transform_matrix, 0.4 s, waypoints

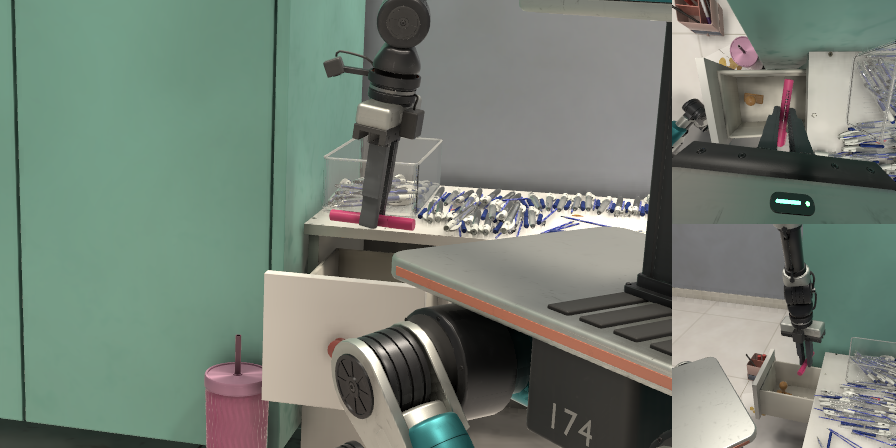R 537 15 430, 15 3 -99, 58 -82 6, 15. Camera -712 864 753, 83 -52 -22, -53 -85 3
matrix: 0.804 0.575 0.150 0.537 0.578 -0.816 0.030 0.015 0.140 0.062 -0.988 0.430; gripper: 0.015

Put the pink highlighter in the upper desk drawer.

matrix: 0.804 0.575 0.151 0.527 0.578 -0.815 0.026 0.028 0.138 0.067 -0.988 0.417; gripper: 0.012
